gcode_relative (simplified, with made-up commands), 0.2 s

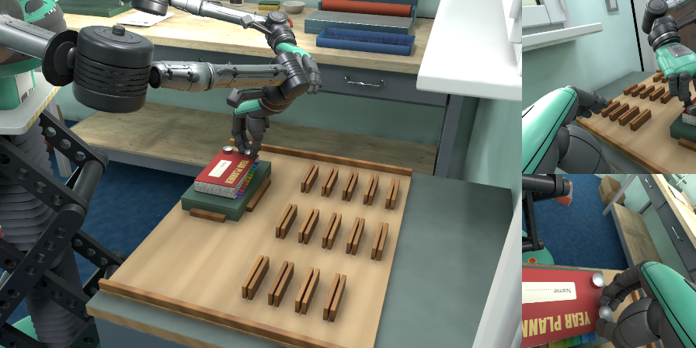R 471 -53 83, -2 2 -100, -52 86 3, 15, tips 15 33 124, 24 61 125, 7 63 126, -9 40 58, -21 39 53. L 573 128 136, -14 -61 -78, -55 71 -45, 96, tips 15 12 123, 21 -106 124, 4 -106 125, -13 -107 122, -28 -104 102. Base. Camera 446 -974 580, 5 86 -52, 100 -6 0

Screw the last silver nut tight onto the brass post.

T1 G91 G1 X-0.7 Y-0.1 Z0.0 A-0.3 B0.0 C-17.3 S0.4
T1 M100 (thumb) 0.5 -0.9 0.7
T1 M100 (ring) -0.9 1.1 -1.9
